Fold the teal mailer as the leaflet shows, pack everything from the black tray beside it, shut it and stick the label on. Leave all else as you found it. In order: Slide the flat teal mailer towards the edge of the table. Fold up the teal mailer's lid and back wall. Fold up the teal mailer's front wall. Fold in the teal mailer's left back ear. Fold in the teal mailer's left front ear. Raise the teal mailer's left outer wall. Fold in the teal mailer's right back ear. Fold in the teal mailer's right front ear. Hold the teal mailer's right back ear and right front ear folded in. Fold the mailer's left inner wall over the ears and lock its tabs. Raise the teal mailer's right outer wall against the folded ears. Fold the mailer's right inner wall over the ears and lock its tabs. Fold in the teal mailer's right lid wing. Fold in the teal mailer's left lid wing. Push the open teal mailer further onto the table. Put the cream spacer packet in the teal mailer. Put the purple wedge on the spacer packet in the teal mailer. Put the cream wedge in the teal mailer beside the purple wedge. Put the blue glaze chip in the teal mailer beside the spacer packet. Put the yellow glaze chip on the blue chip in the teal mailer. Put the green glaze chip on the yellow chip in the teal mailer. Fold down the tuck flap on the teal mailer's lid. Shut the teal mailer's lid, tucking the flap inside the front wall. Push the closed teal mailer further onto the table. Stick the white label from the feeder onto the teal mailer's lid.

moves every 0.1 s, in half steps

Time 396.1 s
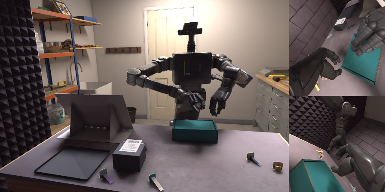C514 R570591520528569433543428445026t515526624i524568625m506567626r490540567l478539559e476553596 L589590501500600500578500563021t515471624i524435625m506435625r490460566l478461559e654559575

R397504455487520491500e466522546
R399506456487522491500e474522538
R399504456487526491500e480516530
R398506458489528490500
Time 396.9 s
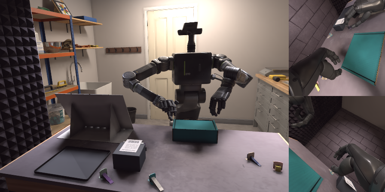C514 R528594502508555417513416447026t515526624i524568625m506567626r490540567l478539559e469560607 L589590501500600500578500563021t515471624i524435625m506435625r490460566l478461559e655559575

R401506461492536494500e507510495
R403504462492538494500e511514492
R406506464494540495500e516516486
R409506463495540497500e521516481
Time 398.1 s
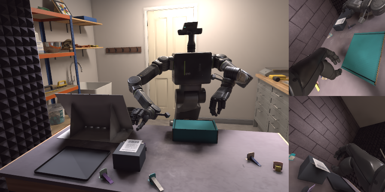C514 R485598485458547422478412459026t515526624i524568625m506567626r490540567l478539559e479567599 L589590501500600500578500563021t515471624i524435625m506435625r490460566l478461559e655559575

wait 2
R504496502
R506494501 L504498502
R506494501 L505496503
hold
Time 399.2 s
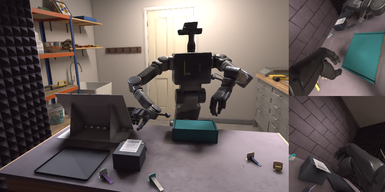C514 R485597484458547422478412459026t515526624i524568625m506567626r490540567l478539559e480568598 L589590501500600500578500563021t515471624i524435625m506435625r490460566l478461559e655559575

R491564473
R491556473e550524472
R494538472
R493516470
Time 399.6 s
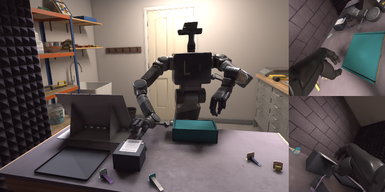C514 R483610478458547422478412459026t515526624i524568625m506567626r490540567l478539559e489573593 L589590501500600500578500563021t515471624i524435625m506435625r490460566l478461559e655559575

R494504468
R495500470
R499498484
hold
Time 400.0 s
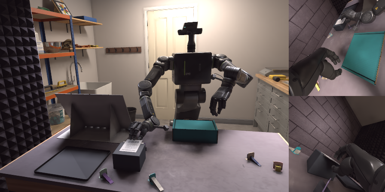C514 R482611472458547422478412459026t515526624i524568625m506567626r490540567l478539559e497574589 L589590501500600500578500563021t515471624i524435625m506435625r490460566l478461559e655559575

R501496503 L501498503
hold
hold
Rt500505500i500496500m500494499
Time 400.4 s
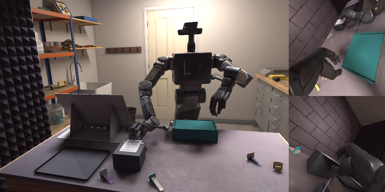C514 R482611472458547422478412459026t515526624i524568625m506567626r490540567l478539559e497574589 L589590501500600500578500563021t515471624i524435625m506435625r490460566l478461559e655559575

hold
Ri500496500m500494499
Rt500504500i500496500m500495500
Rt500503500i500496500
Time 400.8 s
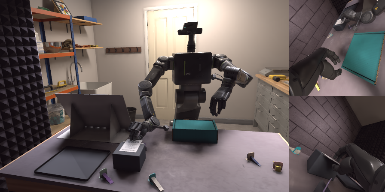C514 R482611472458547422478412459015t515531624i524563625m506560625r490540567l478539559e497574589 L589590501500600500578500563021t515471624i524435625m506435625r490460566l478461559e655559575

Rt500504500i500496500m500496500
Rt500504500i500496500m500495500
Rt500504500i500496500
Rt500504500i500496500m500501500
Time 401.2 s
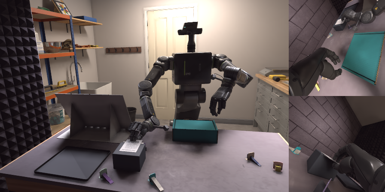C514 R482611472458547422478412459007t515535624i524558625m506556625r490540567l478539559e497574589 L589590501500600500578500563021t515471624i524435625m506435625r490460566l478461559e655559575

Rt500504500i500495500m500501500
Rt499504500i500495500
Rt499504500i499500500
Rt500503499i499498499m500498499r500500499
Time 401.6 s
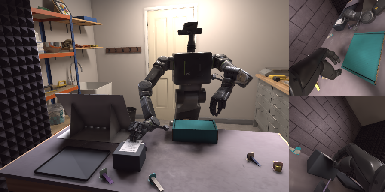C514 R482611472458547422478412459003t515539625i524555626m506557626r490540567l478539559e497574589 L589590501500600500578500563021t515471624i524435625m506435625r490460566l478461559e655559575

Rt501507497i499496498m500496498r500500498l500500499
Rt501509496i499492497m500494497r500500497l501500497
Rt501509496r500500497
Rt501508497r500500497l501501497
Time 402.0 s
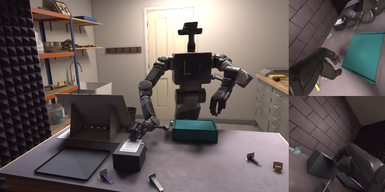C514 R482611472458547422478412459000t515541624i524555625m507556625r490540564l479539558e497574589 L589590501500600500578500563021t515471624i524435625m506435625r490460566l478461559e655559575

Rr500500497
Rr500500497l500500498
Rr500500497l500500498
Rl500500498
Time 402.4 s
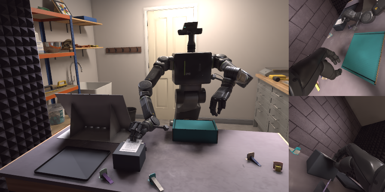C514 R482611472458546422478411459000t516541623i524555625m507556625r490540560l479540554e497574589 L589590501500600500578500563021t515471624i524435625m506435625r490460566l478461559e655559575

R503496504r500501497l500501498
R504480504l500501498
R504462506
R504446509r500501499l500501499
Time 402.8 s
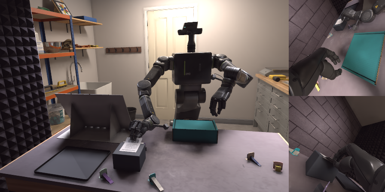C514 R482608472458547422478412459000t516542623i524553625m507555624r490541558l478541552e495573590 L589590501500600500578500563021t515471624i524435625m506435625r490460566l478461559e655559575

R504436513l500501499
R504428518r500501499
R505424521r499501499e453462517
R508418524e453456517
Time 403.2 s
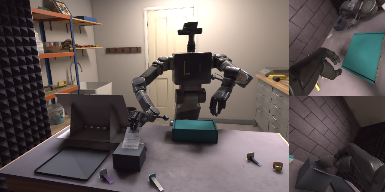C514 R482596475458547422478412459000t515542623i524553625m507554624r490542557l478542551e485567593 L589590501500600500578500563021t515471624i524435625m506435625r490460566l478461559e655559575

R508418524r499501499
R506444519
R503474508
hold
